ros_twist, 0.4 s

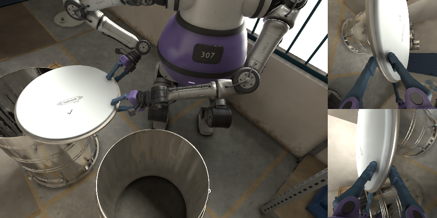R 149 -413 577, 60 -64 -49, -33 36 -87, 29. L 306 -355 578, -8 -86 -50, -6 -50 87, 28. Camera 863 -157 1305, -61 0 -79, -7 100 6

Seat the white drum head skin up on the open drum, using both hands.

right_twist: {linear: {x: 0.000, y: 0.000, z: 0.000}, angular: {x: 0.00, y: 0.00, z: 0.00}}
right_gripper: {position: 0.000}
left_twist: {linear: {x: 0.002, y: -0.001, z: -0.004}, angular: {x: -0.07, y: 0.05, z: 0.02}}
left_gripper: {position: 0.060}
